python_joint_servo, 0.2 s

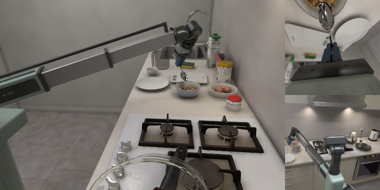R joints -21 103 280 295 29 -109 -91, 965 460 141, -29 38 -88, -85 -52 5, 8. Camera 951 -730 502, -15 90 -42, 99 14 -4
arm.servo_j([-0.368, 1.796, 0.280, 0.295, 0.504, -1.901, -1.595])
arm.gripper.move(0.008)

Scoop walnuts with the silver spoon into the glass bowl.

arm.servo_j([-0.327, 1.778, 0.279, 0.295, 0.704, -1.898, -1.585])
arm.gripper.move(0.000)
